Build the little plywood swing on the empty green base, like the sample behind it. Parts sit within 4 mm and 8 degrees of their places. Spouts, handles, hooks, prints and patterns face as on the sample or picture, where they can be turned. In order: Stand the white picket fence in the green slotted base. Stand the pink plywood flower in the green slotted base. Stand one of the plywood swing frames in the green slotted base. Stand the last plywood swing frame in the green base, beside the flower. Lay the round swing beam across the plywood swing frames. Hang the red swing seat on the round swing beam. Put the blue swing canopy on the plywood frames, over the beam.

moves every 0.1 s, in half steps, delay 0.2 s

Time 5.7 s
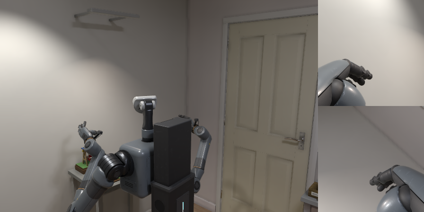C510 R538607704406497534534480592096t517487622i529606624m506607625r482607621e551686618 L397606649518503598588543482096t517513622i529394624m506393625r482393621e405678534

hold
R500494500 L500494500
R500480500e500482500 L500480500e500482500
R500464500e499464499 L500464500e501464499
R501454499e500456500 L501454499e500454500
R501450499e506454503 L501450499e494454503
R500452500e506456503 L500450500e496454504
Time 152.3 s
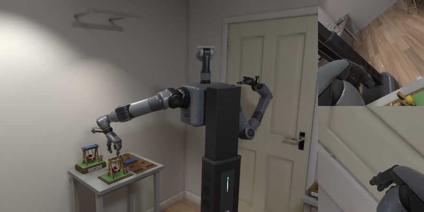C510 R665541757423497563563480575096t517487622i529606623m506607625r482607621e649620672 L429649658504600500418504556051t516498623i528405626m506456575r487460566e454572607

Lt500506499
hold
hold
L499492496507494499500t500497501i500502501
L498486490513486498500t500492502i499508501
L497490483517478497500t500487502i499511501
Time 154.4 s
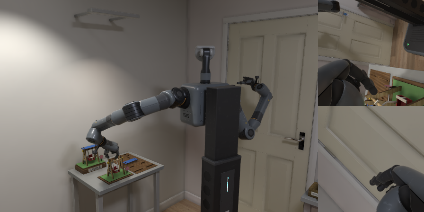C510 R664541757423497563563480575096t517487622i529606624m506607625r482607621e649620672 L428651645488582556403502477018t517479624i525432625m506456575r487460567e469563575

L500508483523470497500e559552468
L500510483520470497500m500500501r500500501e558548475
L500510486520470497500e562552482
L500512489521472496500
L496518501517478497500
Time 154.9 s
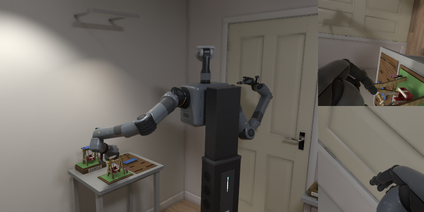C510 R664541757423497563563480575096t517487622i529606623m506607625r482607621e649620672 L427652640473571565414511451016t517476624i525432625m506456574r487460566e486578565

L490522516510486498500
L492516514
hold
hold
hold
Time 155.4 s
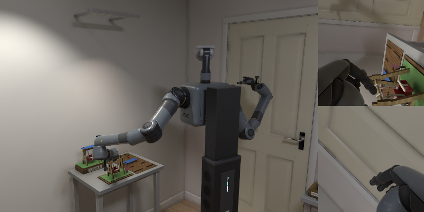C510 R664541757423497563563480575096t517487622i529606623m506607625r482607621e648620672 L425656641465565568421519441016t517476624i525432625m506456575r487460567e493587566

hold
hold
L493510513
L489520523500500503500
L488522527
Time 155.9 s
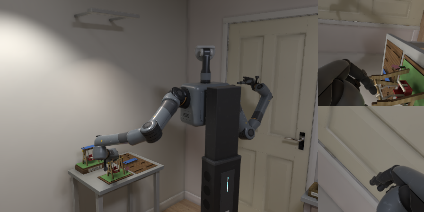C510 R665541757423497563563480575096t517487622i529606623m506607625r482607621e648620672 L425657642465565567421519441016t517476624i525432625m506456575r487460567e492588567

L489522523
L493512516
L499504504
hold
hold
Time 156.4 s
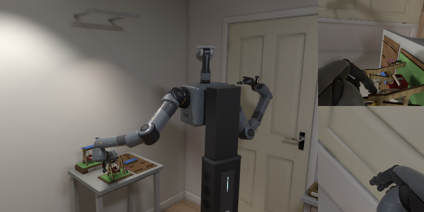C510 R664541757423497563563480575096t517487622i529606623m506607625r482607621e648620672 L423661647464564568421518441016t517476624i525432625m506456575r487460567e490591571

Lt500496500i500502500
L500500503t500494500i500504500
Lt500494500
L503500503t500495500i500504500
L501498501500502500500t500496499i500503499
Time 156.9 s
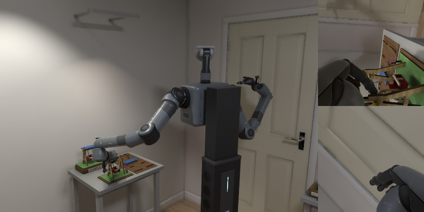C510 R664541757423497563563480575096t517487622i529606623m506607625r482607621e648620672 L423661647464564567421518441010t517472624i525435625m506456575r487460567e490591571

Lt501491497i500509497m500500497r500500497
L500500500t501490497i499509497
Lt501491497i499508497m500500497r500500497
Lt501490497i499510497m500500497r500500497
Lt501488496i499512496m500500497r500500497
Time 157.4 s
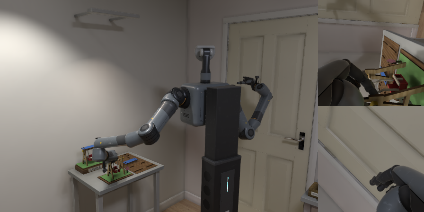C510 R665541757423497563563480575096t517487622i529606623m506607625r482607621e648620672 L423661647464564568421518442003t517467622i525439624m506456571r487460563e490591571

Lt501490497i499510497m500500498r500500498
Lt501497499i500503499m500500501r500500501
Lt500501500i500499500m500500502r500500502
Lt500502500i500498500
Lt500502500i500498500
Li500498500
hold
Lt500503500m500500501r500500501
Lt500504501i500498501m500500502r500500502
Lt500504501i500498501m500500503r500500503
L501498499t500503501i500497501
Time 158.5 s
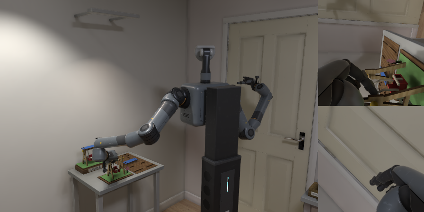C510 R665541757423497563563480575096t517487622i529606623m506607625r482607621e648620672 L423661647465564568421518442007t517470623i525436624m506456571r487460563e490591571

L506490491e501486487
L510482482m500500501
L517472469
L519466463
L514476474
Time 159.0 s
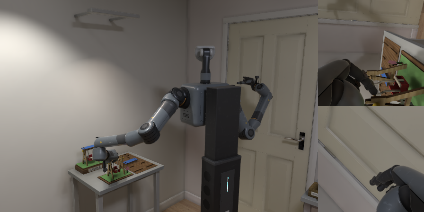C510 R664541757423497563563480575096t517487622i529606623m506607625r482607621e649620672 L425658645464564568421517442013t516474624i525433625m506456575r487460566e492588567

L504492493500500500500
L499500501
hold
hold
hold
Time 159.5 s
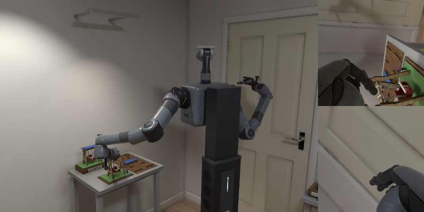C510 R665541757423497563563480575096t517487622i529606623m506607625r482607621e649620672 L427654640464565568421517441014t516475624i525433625m506456575r487460566e494586564

L497496509491494494500
L492494517484486490500
L489494523481484487500
L486492526480482486500e470460499
L486492526480482486500e463454503
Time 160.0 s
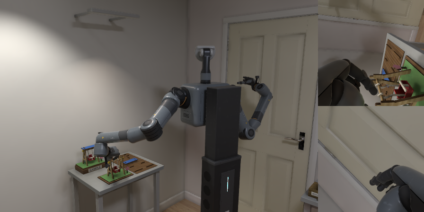C510 R665541757423497563563480575096t517487622i529606623m506607625r482607621e649620672 L426654642464570562424517437014t516475624i525433625m506456575r487460566e493583564

L486496526480484486500
L486504523481484487500
L489514520483486489500
L493520513490492493500
L499524504
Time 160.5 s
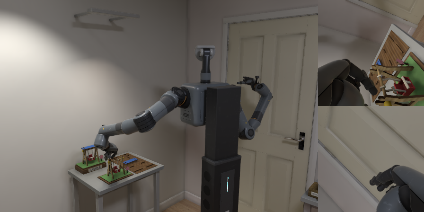C510 R665541757423497563563480575096t517487622i529606623m506607625r482607621e648620672 L422654648466585540439512422014t516475624i525433625m506456575r487460566e482572566

L500520500
L500514497
L500512497
L503514497
L501514496
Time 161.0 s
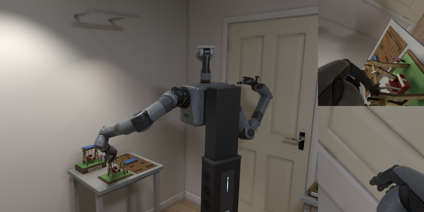C510 R665541757423497563563480575096t517487622i529606623m506607625r482607621e648620672 L421659649467587537441511420014t516475624i525433625m506456575r487460566e481575568

L501512496
L501504496i500498500
L500496497497500500500
L501490499
L503482500e497480494
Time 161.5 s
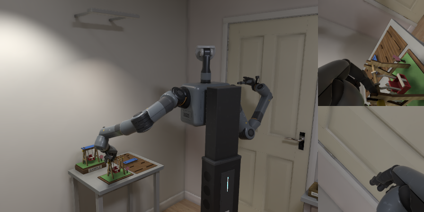C510 R665541757423497563563480575096t517487622i529606623m506607625r482607621e648620672 L421659649467587537441512420013t516475624i525433625m506456575r487460566e481574568

L500468500e496472493
L500458500i500501500
L506452506
L510454510
L509472508
